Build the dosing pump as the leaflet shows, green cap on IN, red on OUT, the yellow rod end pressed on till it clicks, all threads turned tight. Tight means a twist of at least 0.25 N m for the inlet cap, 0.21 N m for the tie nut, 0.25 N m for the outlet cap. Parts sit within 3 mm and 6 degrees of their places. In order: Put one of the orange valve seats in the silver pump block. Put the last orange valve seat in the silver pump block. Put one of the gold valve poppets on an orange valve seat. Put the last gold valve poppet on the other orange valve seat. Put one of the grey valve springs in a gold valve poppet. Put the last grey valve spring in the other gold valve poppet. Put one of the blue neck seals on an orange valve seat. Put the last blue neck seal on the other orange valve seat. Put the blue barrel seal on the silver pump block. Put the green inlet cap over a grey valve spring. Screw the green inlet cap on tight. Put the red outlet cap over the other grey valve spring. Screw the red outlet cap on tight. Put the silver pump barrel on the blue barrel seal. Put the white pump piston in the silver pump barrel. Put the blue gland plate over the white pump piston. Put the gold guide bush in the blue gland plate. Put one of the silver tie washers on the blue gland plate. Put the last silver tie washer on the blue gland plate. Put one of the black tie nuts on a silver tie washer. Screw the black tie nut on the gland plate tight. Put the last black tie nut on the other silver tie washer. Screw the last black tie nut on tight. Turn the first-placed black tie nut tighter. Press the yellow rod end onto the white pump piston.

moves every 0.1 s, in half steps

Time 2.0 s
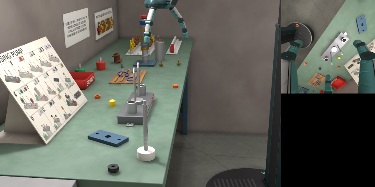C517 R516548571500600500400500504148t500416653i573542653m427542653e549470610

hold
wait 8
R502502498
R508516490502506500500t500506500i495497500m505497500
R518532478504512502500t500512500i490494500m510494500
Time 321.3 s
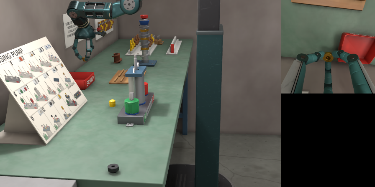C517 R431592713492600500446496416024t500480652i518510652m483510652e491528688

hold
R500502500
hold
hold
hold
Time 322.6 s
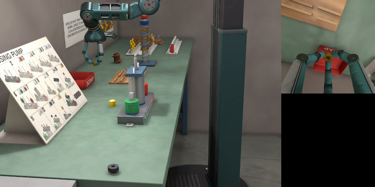C517 R449593684492600498466496406024t500480652i518510652m483510652e513528673

R500500502 B447496574
B450496570
B454497562
B460498553
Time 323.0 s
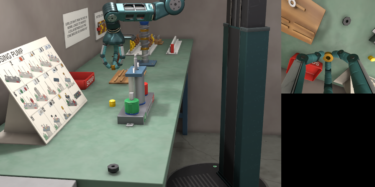C517 R472592661493600497487496401024t500480652i518510652m483510652e536528664

B468498542
B478499530
R495502502 B489499514
hold
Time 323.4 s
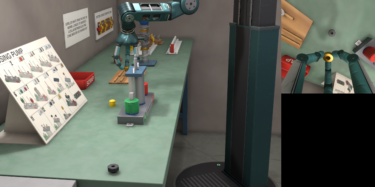C517 R484592653493600496496496400024t500480652i518510652m483510652e548528662

hold
hold
R500500500
hold
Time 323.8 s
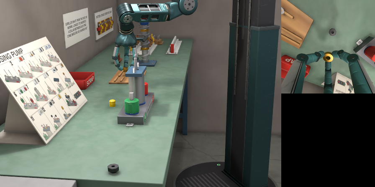C517 R483593653494600496496496400024t500480652i518510652m483510652e548528662

hold
hold
hold
R497500497 B500500500
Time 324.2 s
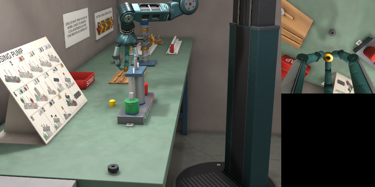C517 R483593653493600496496496400024t500480652i518510652m483510652e548528662

R493494484497500501500
R489488470492500503500
R479486444487500506500
R473486427485506505500
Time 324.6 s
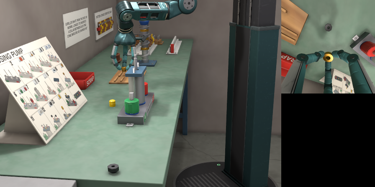C517 R480591647491599491496490401024t500480652i518510652m483510652e546527660

R473488427483528500500
R479488435481548493500
R483486441483558489500
R486482445484560487500
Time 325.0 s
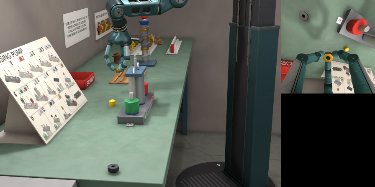C517 R475588631490598481466479408024t500480652i518510652m483510652e535519653

R487478445484560485500
R490476444487558484500
R492472445488558482500
R496470447488560482500
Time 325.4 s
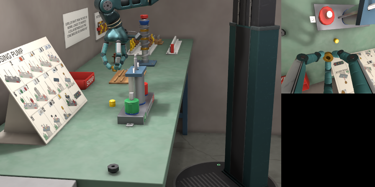C517 R473583619491597476428477434024t500480652i518510652m483510652e524507648

R499466450489560480500
R501464449491558479500
R502462451493558480500
R507462451494560478500
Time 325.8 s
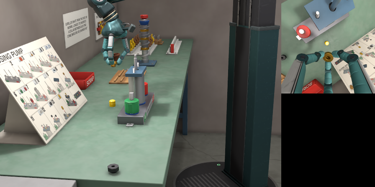C517 R473576608494596473404486474024t500480652i518510652m483510652e517498645

R512460453496560479500
R513458456498558478500i486492492m513492493
R518460460501558477500
R520458461503558477500
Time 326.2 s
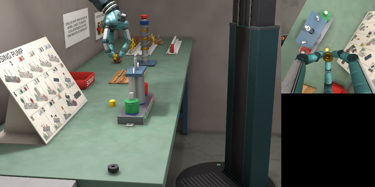C517 R476567598498596474402502518024t500480652i518510652m483510652e519499644

R528460464506558479500
R529458464508560480500
R535460467511560478500
R540464471515558480500
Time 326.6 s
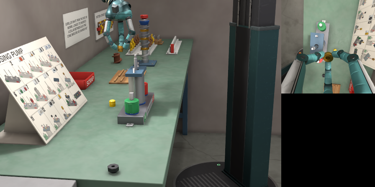C517 R483558590503598480420514559024t500480652i518510652m483510652e525506644

R543472474518556481500
R544480477519556484500
R538496481519550486500
R531516487517542490500
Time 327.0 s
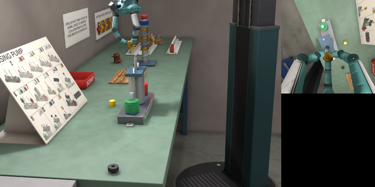C517 R492554585509599491452512587024t500480652i518510652m483510652e532512641

R517526494514530493500
R504528500508518497500
R499518502
R499508502502502501500t500509496i489493495m511493495
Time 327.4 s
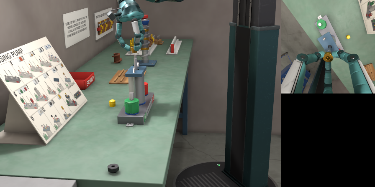C517 R494559585511599497466507594024t500480652i518510652m483510652e535513641

R500500500t500507497i491495496m509494496
hold
hold
hold
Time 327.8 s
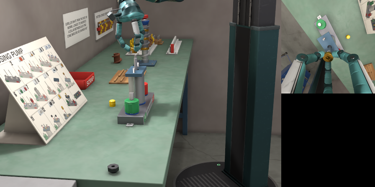C517 R494559584511599497466506594024t500479652i518510652m483510653e535513641

hold
R502498501
hold
R502500501501500498500
R500500500
hold
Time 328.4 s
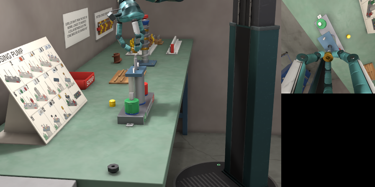C517 R494559585511599498466506594024t500479652i518510652m483510653e535513641

R499500502
R500502504
R502506505
R501512503
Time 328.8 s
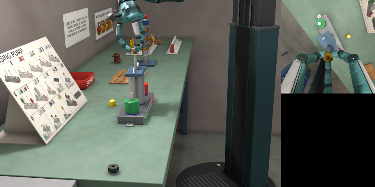C517 R495560585511599497466506594024t500479652i518510652m483510653e535514641

R500520500
R500530500
R503538499
R503544499
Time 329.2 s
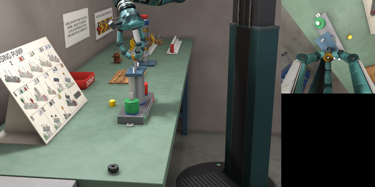C517 R495567585512599498466506594024t500479652i518510652m483510653e536514641

R502542501
R502532501
R500524500
R500520500
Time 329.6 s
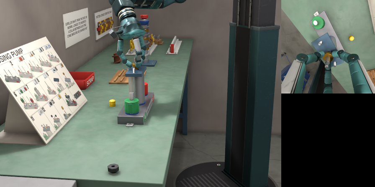C517 R495574585512599498466506594024t500479652i518510652m483510653e536515642

R500512500
hold
R500500500
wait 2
Rt500504498i495497498m505497498
Rt500499500i499500500m501500500
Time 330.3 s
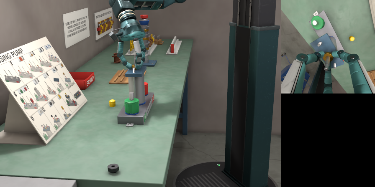C517 R495575585511599498466506594025t500479652i518510652m482510653e536515642

Ri501500500m499500500
Rt500499500i501501500m499501500
Rt500498500i502501500m498501500
Rt500497500i502501500m498501500
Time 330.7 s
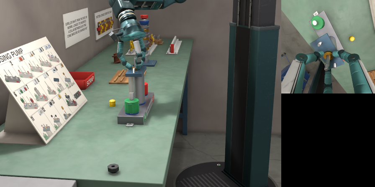C517 R495575585511599498466506594028t500477653i520512653m481511653e536515642

R500500500t500496500i504502500m496503500
Ri503501500
hold
hold
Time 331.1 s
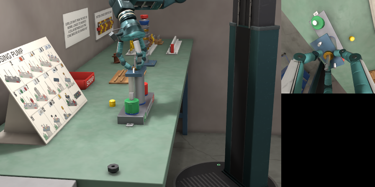C517 R495575585511599498466506594037t500473653i523513653m477513653e536515642

R500494500
R500482500
R500480500
hold
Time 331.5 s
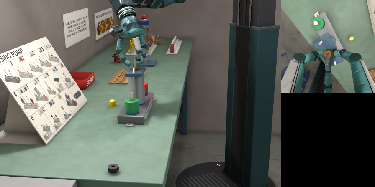C517 R495572585511599497466506594037t500473653i523513653m477513653e536515642

hold
hold
Rt500497501i503501501m498501500
Rt500483504i514508503m486508503
Rt500463505i532519504m468518504
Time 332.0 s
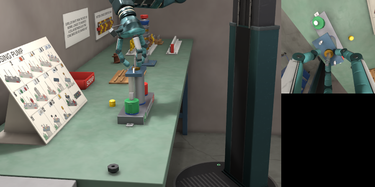C517 R495572585511599498466506594055t500463656i531518655m469518655e536515642

Rt500453500i542524500m458524500
Rt500461496i537521496m463521496
hold
Rt500490497
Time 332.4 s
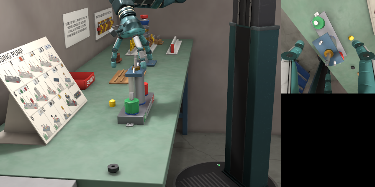C517 R495572585511599498466506594148t500418653i571541653m429541653e536515642

hold
hold
hold
hold
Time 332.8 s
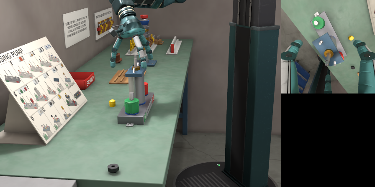C517 R495572585511599498466506594148t500415652i573542653m427542653e536515642

R499480502t500509500i495497500m505497500
R501462507t500513500i490495500m510494500
R506456524501504498500t500512500i490494500m510494500
R511462543503508499500t500508499i491495499m509495499
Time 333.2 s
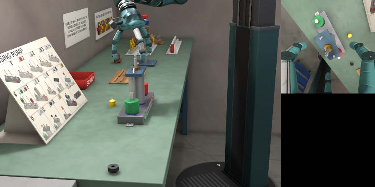C517 R496565589512599498468506595127t500428653i563536653m437536653e537516643

R513478570503514499500t500505500i491495500m509495500
R515496592505520498500t500504500i490494500m509495500
R515514603504522500500t500505500i490494500m510494500
R512526604504522501500t500507500i490494500m510494500
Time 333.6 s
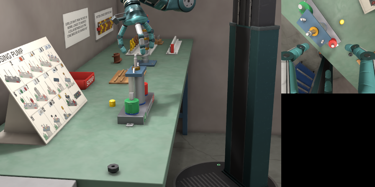C517 R499565608511599498482504598106t500435653i551530653m449530653e544525654

R508534603506522502500t500508500i490494500m510494500
R503540600506522502500t500508500i490494500m510494500
R497544598505522504500t500508500i490494497m510494498
R495546597503522503500t500508500i490494492m510494493
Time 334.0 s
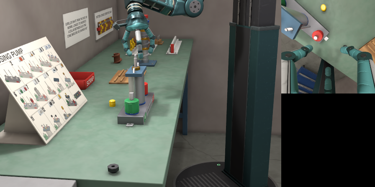C517 R499574630509600499499501600080t500445653i539522651m461523652e554532666

R494548597503522503500t500509500i490494488m510494488
R490550595504524506500t500510499i489494487m511494486
R490550595504524506500t500512493i490494491m510494490
R491550593502522505500t500512489i491495496m509495495
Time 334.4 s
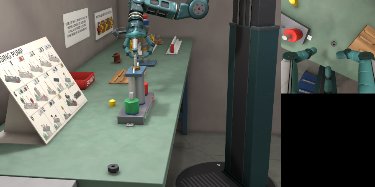C517 R497584651505600499517500599050t500459649i526515637m474515637e561534673

R488550594502522505500t500512486i498499499m502499499
R488548594502522505500t500512490i497498499m503498499
R489548597502522505500t500509495i498499500m502499500
R491546598503522503500t500507499
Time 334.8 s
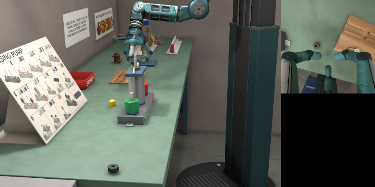C517 R494595672502600499533500594035t500473637i522513637m478513636e564535678

R493542598503522503500t500495503i498499499m502499499
R495538599503522503500t500496501i495497497m505497497
R499536594501522503500t500503499i499500500m501500500
R499532588502520501500i501501501
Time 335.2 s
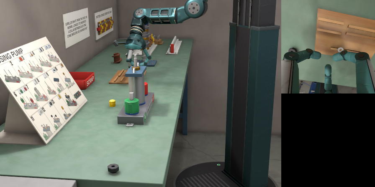C517 R494603693500600499548501588031t500473638i519511635m481511635e563534683

R500524569502516501500
R500516548502510501500
R499508523
hold
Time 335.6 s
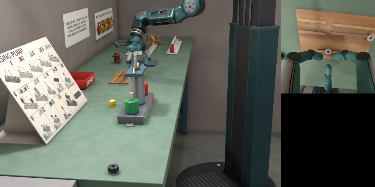C517 R494607702500600500554500584031t500476637i521512636m480512636e560533687

R501498498
hold
R500502500
R498512499
